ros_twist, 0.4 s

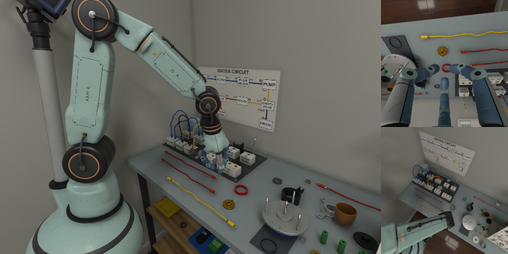R 312 -210 190, 16 -3 -99, 58 81 7, 24, tips 0 -20 147, 17 10 146, -17 10 146. Base. Camera -154 -593 590, 62 69 -38, 73 -68 -5

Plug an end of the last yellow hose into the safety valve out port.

twist: {linear: {x: -0.048, y: -0.058, z: -0.153}, angular: {x: 0.03, y: 0.23, z: -0.01}}
gripper: {position: 0.020}
thumb: {thumb_x: 0.000, thumb_y: -0.004, thumb_z: 0.003}
index: {index_x: 0.005, index_y: 0.002, index_z: 0.003}
middle: {middle_x: -0.003, middle_y: 0.002, middle_z: 0.003}
cmd_vel: {linear: {x: 0.000, y: 0.000}, angular: {z: 0.000}}
